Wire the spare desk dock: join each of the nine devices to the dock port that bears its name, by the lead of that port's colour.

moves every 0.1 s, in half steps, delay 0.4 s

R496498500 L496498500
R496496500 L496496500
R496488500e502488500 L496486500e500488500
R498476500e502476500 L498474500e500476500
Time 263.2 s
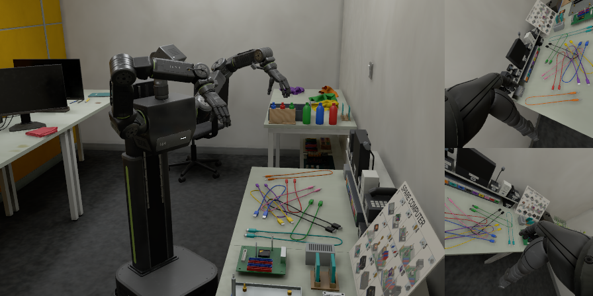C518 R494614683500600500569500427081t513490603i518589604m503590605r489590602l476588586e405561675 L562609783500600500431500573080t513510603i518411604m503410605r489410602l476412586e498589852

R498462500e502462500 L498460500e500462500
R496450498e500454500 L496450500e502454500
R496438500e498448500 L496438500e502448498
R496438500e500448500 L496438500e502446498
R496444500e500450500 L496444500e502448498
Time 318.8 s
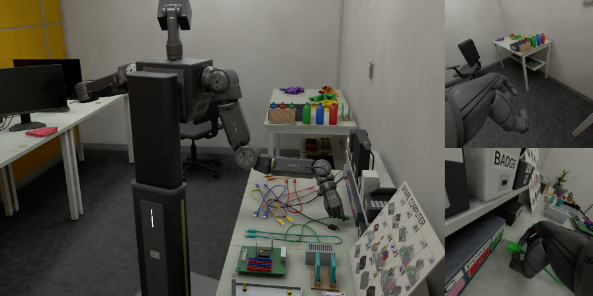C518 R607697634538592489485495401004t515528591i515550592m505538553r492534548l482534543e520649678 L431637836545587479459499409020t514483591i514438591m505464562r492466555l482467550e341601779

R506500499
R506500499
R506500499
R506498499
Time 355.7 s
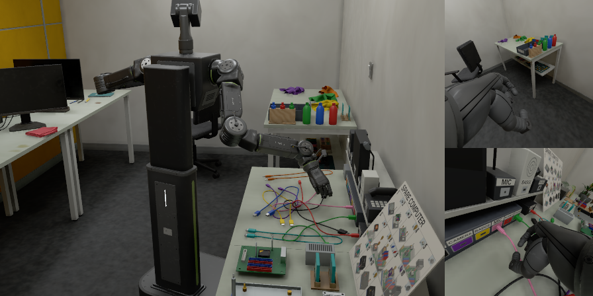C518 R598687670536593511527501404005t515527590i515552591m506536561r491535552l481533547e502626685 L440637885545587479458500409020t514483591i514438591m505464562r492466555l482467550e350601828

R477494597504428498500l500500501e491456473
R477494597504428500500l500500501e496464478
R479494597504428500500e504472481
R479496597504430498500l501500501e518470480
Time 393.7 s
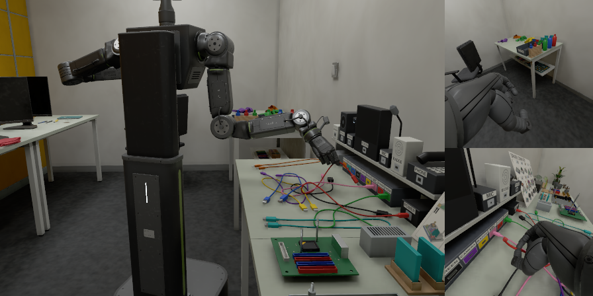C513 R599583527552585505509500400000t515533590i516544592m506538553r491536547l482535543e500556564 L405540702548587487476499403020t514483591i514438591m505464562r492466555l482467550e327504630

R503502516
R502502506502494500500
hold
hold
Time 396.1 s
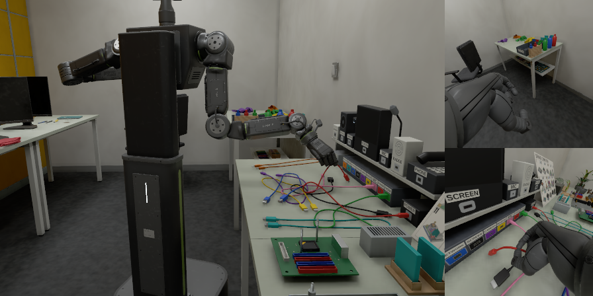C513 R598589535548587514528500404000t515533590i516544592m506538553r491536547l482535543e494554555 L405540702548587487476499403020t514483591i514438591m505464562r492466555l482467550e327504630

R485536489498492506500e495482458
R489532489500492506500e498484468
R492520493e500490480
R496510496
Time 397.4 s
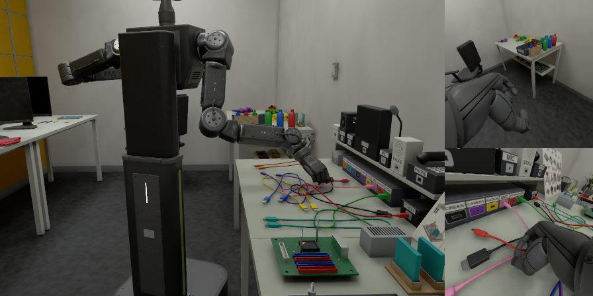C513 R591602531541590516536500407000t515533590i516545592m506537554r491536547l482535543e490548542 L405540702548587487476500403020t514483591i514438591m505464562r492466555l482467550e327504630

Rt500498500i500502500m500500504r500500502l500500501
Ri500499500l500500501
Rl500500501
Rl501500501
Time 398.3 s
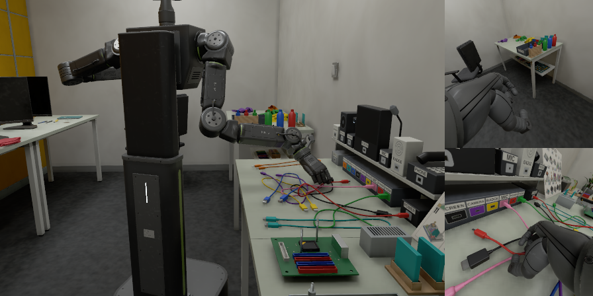C513 R591602531541590516536500407011t514523591i514556592m506536563r492534555l482533549e490548542 L405540702548587487476500403020t514483591i514438591m505464562r492466555l482467550e327504630

R537476509500520500500l500499501
R539482509500522500500
R533486509500520500500
R522490504500514500500
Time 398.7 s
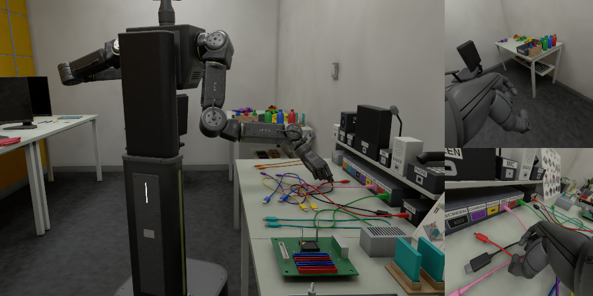C513 R593597531541590514532500405011t514523591i514556592m506536563r492534555l482533550e492549542 L405540702548587487476500403020t514483591i514438591m505464562r492466555l482467550e327504630

hold
R504498500
hold
hold
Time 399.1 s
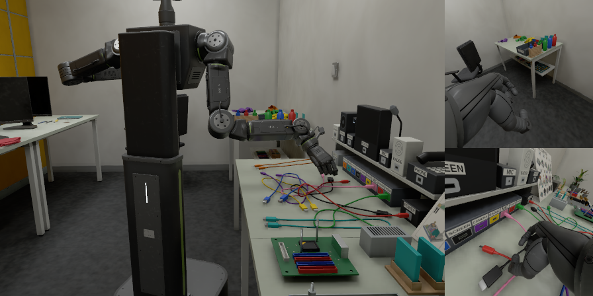C513 R599594533543590510521501402011t514523591i514556592m506536563r492534555l482533550e500551547 L405540702548587487476499403020t514483591i514438591m505464562r492466555l482467550e327504630

hold
R514510503498496502500t500499500i500501500
R525520508498494504500
R533526513500492506500
R531524512500492506500
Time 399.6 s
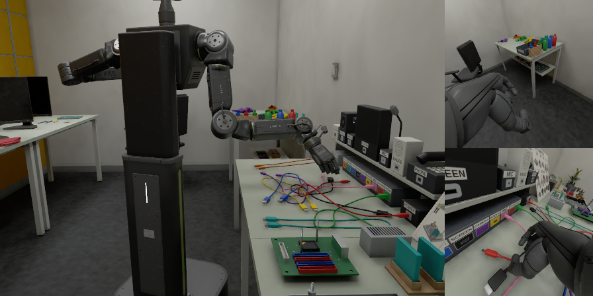C513 R600594533543590509519501402011t514523591i514556592m506536563r492534555l482533550e501551547 L405540702548587487476499403020t514483591i514438591m505464562r492466555l482467550e327504630

R521516508500494504500
hold
hold
hold
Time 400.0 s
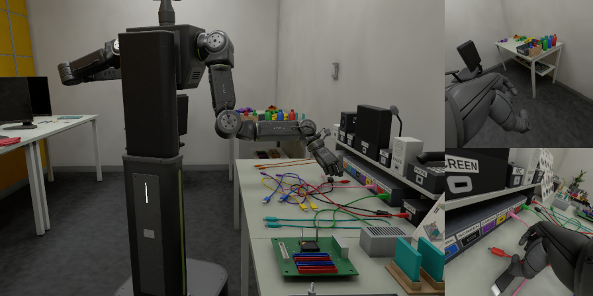C513 R604598535540591510523500403012t514522591i514557592m506536563r492534555l482533550e506551548 L405540702548587487476500403020t514483591i514438591m505464562r492466555l482467550e327504630

hold
hold
R514508503500496500500
R526516504500494500500
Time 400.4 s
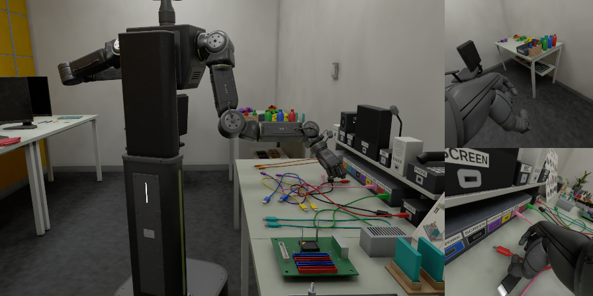C513 R606598535539591510525500403012t514522591i514557592m506536563r492534555l482533550e507551548 L405540702548587487476500403020t514483591i514438591m505464562r492466555l482467550e327504630

R530524506500492500500
R522528504
R512528503
R504526500
R500518500
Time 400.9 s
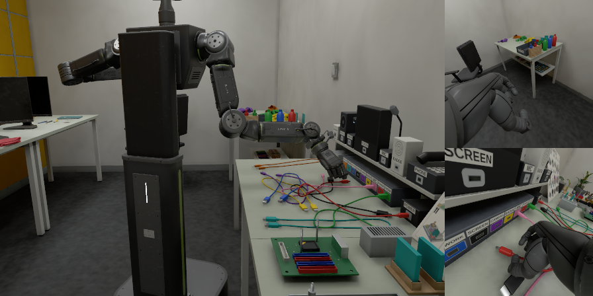C513 R608600536539591511527500404012t514522591i514557592m506536563r492534555l482533550e511550548 L405540702548587487476500403020t514483591i514438591m505464562r492466555l482467550e327504630

hold
hold
hold
Ri500501500
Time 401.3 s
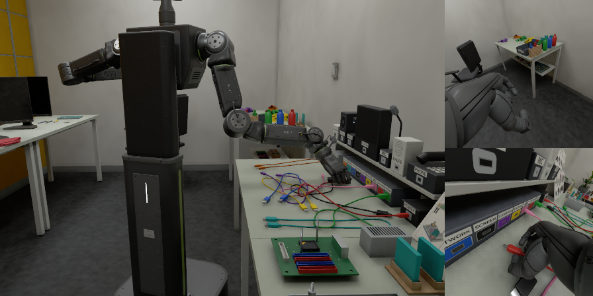C513 R611605536539591512529500404012t514522591i514557592m506536563r492534555l482533550e513550550 L405540702548587487476499403020t514483591i514438591m505464562r492466555l482467550e327504630

Rt500505500i501495500
Ri500495500
Ri500495500
Ri500495500
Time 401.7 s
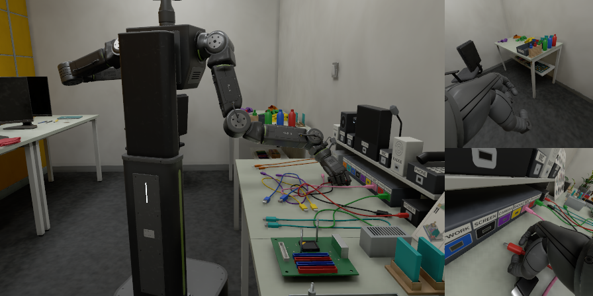C513 R611606536539591512529500404012t515522591i514557592m506536563r492534555l482533550e513550550 L405540702548587487476499403020t514483591i514438591m505464562r492466555l482467550e327504630

Ri501495500
Rt500502500i501495500
Rt499498500i500499500
Rt501510495i502489494m500500498r500500499l501500498
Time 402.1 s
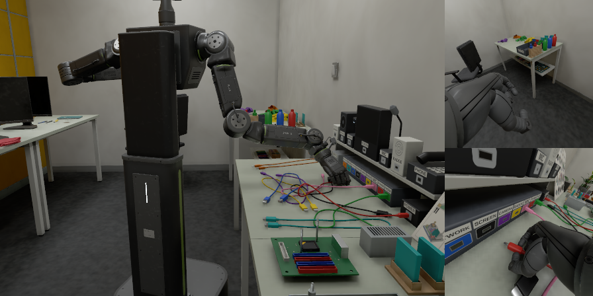C513 R610606536539591512529500404005t515526590i515552592m506536563r492534555l482533550e513550550 L405540702548587487476499403020t514483591i514438591m505464562r492466555l482467550e327504630

Rt502521487i504480485m500500497r500500497
Rt504527481i506476479
R500494500t503524484i504478482m500500497l501500498e499496490
R500480498t502520488i504482486m500500497r500500498e497496488
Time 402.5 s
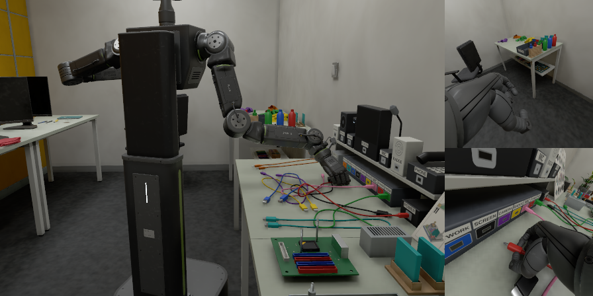C513 R610606536539591512529500404004t515526590i515548592m506536563r492534555l482533550e513550550 L405540702548587487476499403020t514483591i514438591m505464562r492466555l482467550e327504630

R500462494t501515492i503486491r500500498l501500498e493494483
R497444484500502500500t501513493i503487492m500500497r500500498l500500498
R495438460500508500500r500500498l500500498
R492444423500518500500
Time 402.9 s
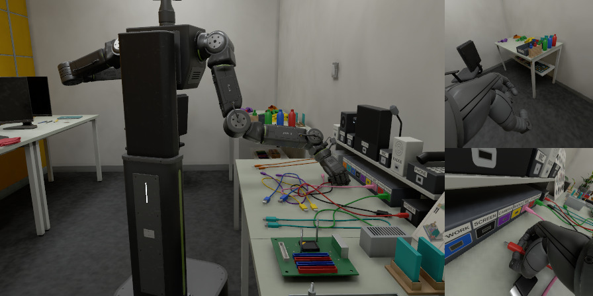C513 R610605536539591512528500404001t516528590i516547591m506537559r492534553l483533548e512550549 L405540702548587487476499403020t514483591i514438591m505464562r492466555l482467550e327504630

R490458391500524502500m500500498r500500498l500500498
R489472373500528502500m500500498r500501498l500501498
R492484365500528502500e519474459
R494492363500526502500t501516491i503485490m500501499e527470458
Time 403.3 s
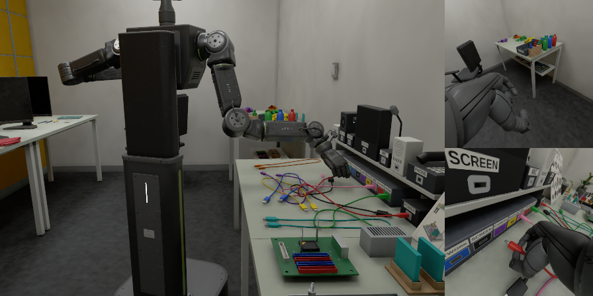C513 R610596532539591511526500403001t516528590i515547592m506537556r492534550l482533545e511549545 L405540702548587487476499403020t514483591i514438591m505464562r492466555l482467550e327504630

R505498382500518502500t501519488i504483487m500501499r500501499l500501499e535468465
R518504419498506502500t502521486i505480485e540472477
R533516462498498500500t502523484i505479482
R538532497t503525482i506477480r499501499l500501500
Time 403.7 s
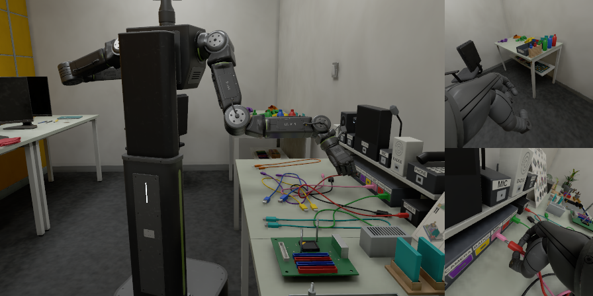C513 R608591509539592504509501400001t516528590i515547592m506537554r492535548l482534543e514544538 L405540702548587487476500403020t514483591i514438591m505464562r492466555l482467550e327504630

R535542513t503526480i506476478
R527542512500502500500
R518534507500504500500
R510520503
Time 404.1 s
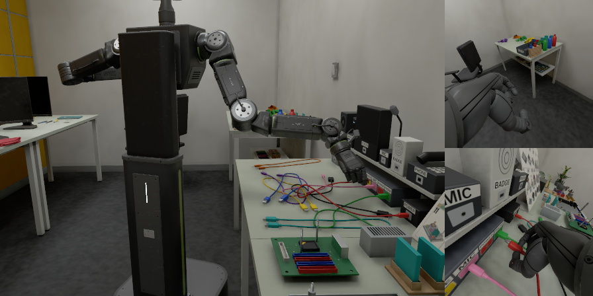C513 R612593496539592503505501400001t516528590i515547592m506538553r492535547l482534543e522540536 L405539702548587488476500403020t514483591i514438591m505464562r492466555l482467550e327504630

R502510500t503524482i506477480
Rt502520486i505479484m500501499r500501499l500500499
R500500500t501516490i504483488m500501498l500501499
Rt500512493i503487491
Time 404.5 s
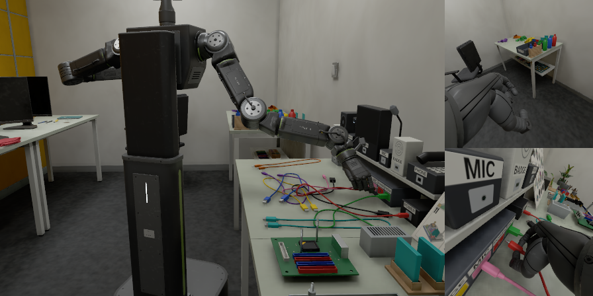C513 R617600498539592502504501400001t516529590i515548592m506538553r491536547l482535543e528539539 L405540702548587487476499403020t514483591i514438591m505464562r492466555l482467550e327504630

hold
Rm500500501l500499501
hold
hold
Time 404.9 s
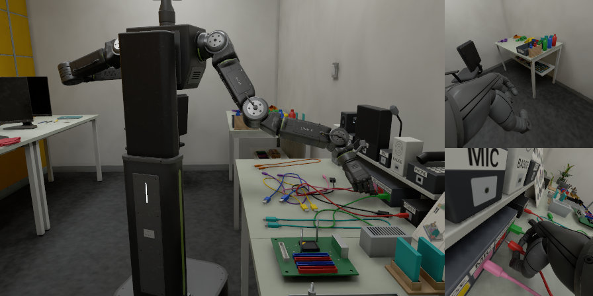C513 R617600498539592502504501400002t516529590i515547592m506539551r491537546l481536542e529539540 L405540702548587487476500403020t514483591i514438591m505464562r492466555l482467550e327504630

R502500500500498504500
R504502500499498510500
R504502500501496512500
R502504500501498510500
